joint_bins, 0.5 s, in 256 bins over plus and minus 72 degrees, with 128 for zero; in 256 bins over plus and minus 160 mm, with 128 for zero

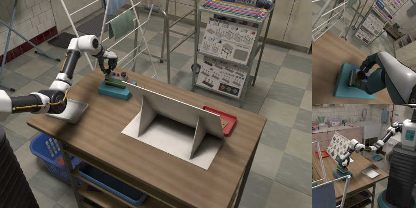R joints 49 17 67 -3 -81 23, 637 -422 130, -1 0 -100, 85 -53 -1, 29, tips 14 24 124, 24 68 125, 6 69 124, -10 41 59, -22 41 53. Torso joints 360. Base. Camera -612 -786 993, 76 7 -65, 9 -100 -1

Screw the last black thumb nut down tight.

142 143 107 192 124 35 82 128 128 128 128 128 128 128 128 128 128 127 132 128 127 130 128 128 128 128
